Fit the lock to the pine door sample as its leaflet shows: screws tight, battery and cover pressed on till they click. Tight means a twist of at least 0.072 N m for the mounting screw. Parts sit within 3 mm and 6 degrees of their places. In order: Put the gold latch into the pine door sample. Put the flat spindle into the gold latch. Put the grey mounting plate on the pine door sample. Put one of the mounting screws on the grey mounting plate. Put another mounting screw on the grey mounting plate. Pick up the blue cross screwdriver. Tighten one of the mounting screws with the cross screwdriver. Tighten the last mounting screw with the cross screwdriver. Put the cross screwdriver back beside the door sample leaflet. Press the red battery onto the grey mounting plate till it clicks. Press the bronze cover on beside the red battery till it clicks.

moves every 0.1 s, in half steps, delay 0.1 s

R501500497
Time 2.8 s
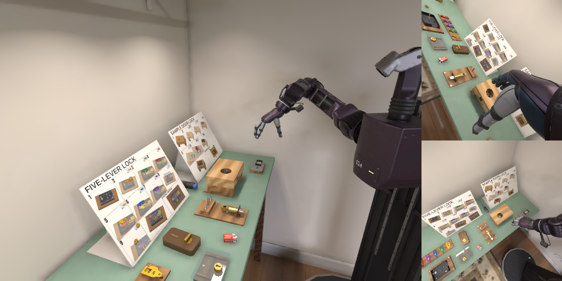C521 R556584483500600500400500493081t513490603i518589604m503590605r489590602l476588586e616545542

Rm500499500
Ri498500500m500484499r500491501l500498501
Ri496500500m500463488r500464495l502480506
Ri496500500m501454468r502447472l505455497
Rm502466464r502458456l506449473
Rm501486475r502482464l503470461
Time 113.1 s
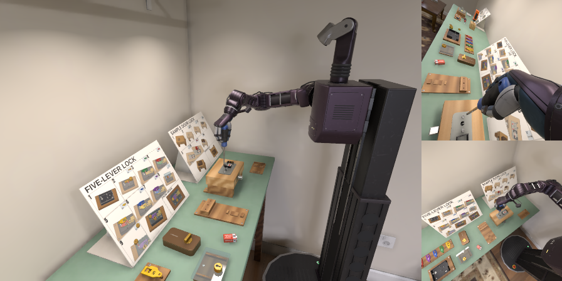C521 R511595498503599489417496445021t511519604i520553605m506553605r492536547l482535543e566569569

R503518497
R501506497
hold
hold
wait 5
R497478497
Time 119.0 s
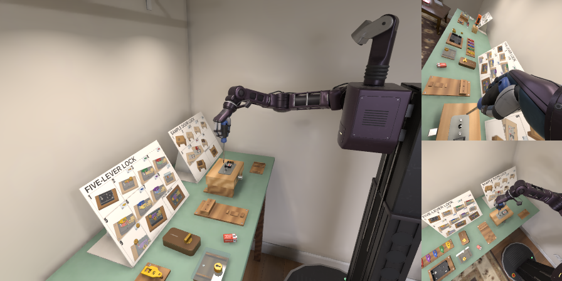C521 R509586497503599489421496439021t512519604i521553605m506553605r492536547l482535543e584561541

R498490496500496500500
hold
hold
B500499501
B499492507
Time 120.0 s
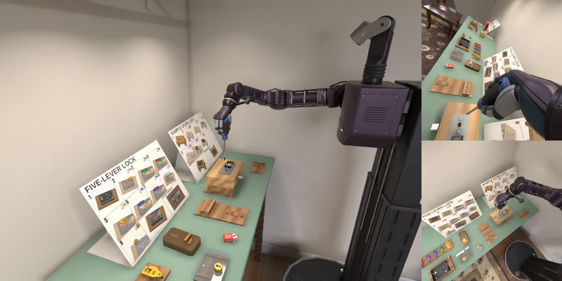C521 R512585499505599489429496429021t512519604i521553605m506553605r492536547l482535543e581560550

B497460534
B498472524
B499486512
hold
hold
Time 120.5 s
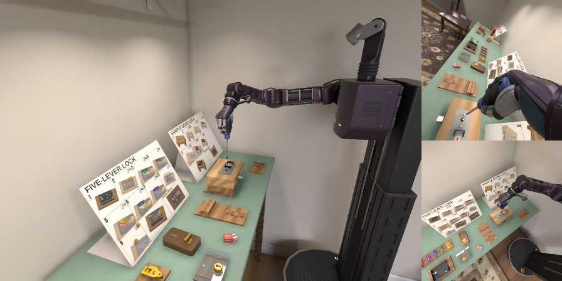C521 R513585500505599490435496424021t512519604i521553605m506553605r492536547l482535543e579560556

hold
hold
hold
hold
hold
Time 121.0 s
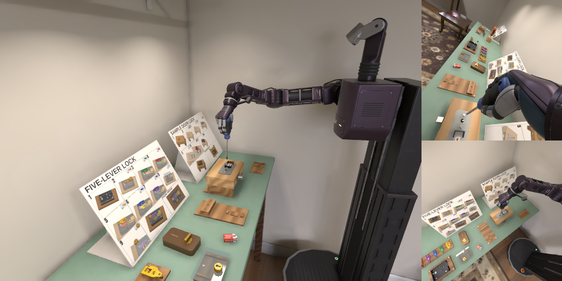C521 R513585500505599490435496424021t512519604i521553605m506553605r492536547l482535543e579560556

hold
hold
hold
R497516493500496500500
R492532486500492500500
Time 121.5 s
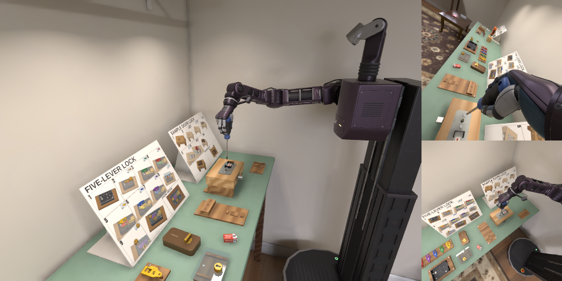C521 R513586500505599490436496424021t512519604i521553605m506553605r492536547l482535543e579561556

R490544482500490500500
R492548486501490502500
R496542491
R500528496
R504514498
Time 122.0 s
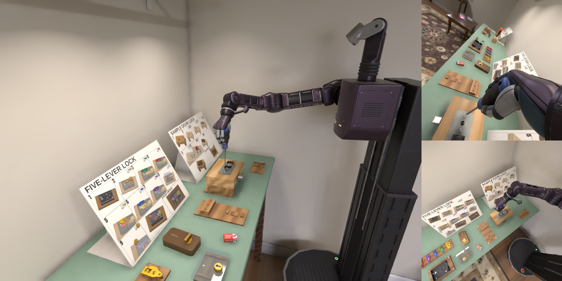C521 R511597497506599490441496420021t512519604i521553605m506553605r492536547l482535543e578566551

hold
R501498497
hold
hold
hold
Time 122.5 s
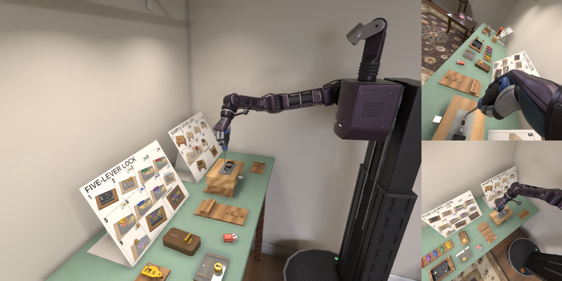C521 R511597497506599490440496420021t512519604i521553605m506553605r492536547l482535543e579566551

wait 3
R502500499504500498500
R502504499506502498500
R501508497504510498500
R501514497502526499500
R504512498502558499500
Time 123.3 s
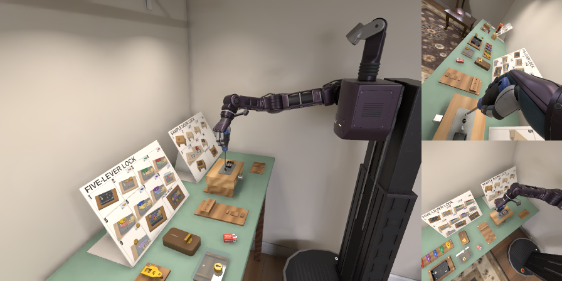C521 R511599498506600492434498425021t512519604i521553605m506553605r492536547l482535543e579567552

R504504500500590500500
R504504500500610500500e509520507
R504502498500620500500t502518495i498492497e495508483
R503502497500616500500e478472470
R504502494500604500500e466416467
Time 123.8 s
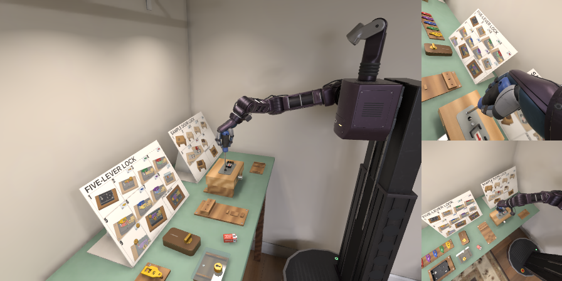C521 R511600498497599490400498508021t511520604i520553605m506553605r492536547l482535543e579567552

R506502493501596497500e460364448
R506504498501602497500
R503504503501610497500
R502500504502580499500
hold
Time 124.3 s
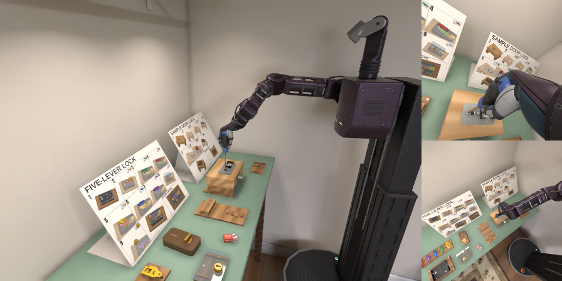C521 R511600498490599495440498580021t512520604i520553605m506553605r492536547l482535543e572536531

hold
hold
R502500499500500500500
hold
hold
